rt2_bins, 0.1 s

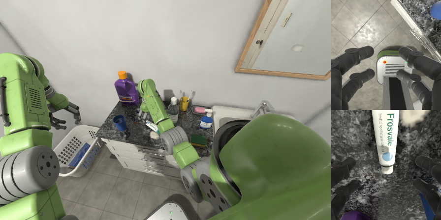R 617 -248 904, 10 4 -99, -39 92 0, 80, tips 18 -48 147, 18 48 146, -18 48 146, -18 -48 146. L 622 124 1097, 0 0 -100, 0 -100 0, 32, tips 18 24 147, 18 -24 146, -18 -24 146, -18 24 146. Camera 102 -46 1518, 58 -39 -71, -56 -83 0

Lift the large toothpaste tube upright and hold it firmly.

0 128 128 125 128 128 128 95 128 128 128 128 127 128 128 128 128 128 128 128 128 128 128 128 128 128 189 128 128 128 128 128 128 128 128 128 128 128 128
